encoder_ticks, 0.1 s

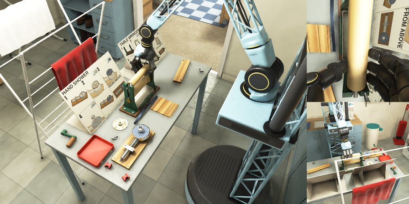R joints 8 31 12 114 -7 29 8, 693 27 212, 13 5 -99, 99 -1 13, 36, tips 0 -32 175, 30 28 178, 0 28 178, -30 28 178. Torso joints 583. Camera 64 1009 1160, 34 -60 -73, -87 -49 0
2141,2398,2181,3340,1971,2373,2135,36,0,-32,175,30,28,178,0,28,178,-30,28,178,583

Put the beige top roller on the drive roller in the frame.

2165,2418,2197,3344,1986,2349,2112,21,0,-9,167,30,15,174,0,15,175,-30,15,175,584
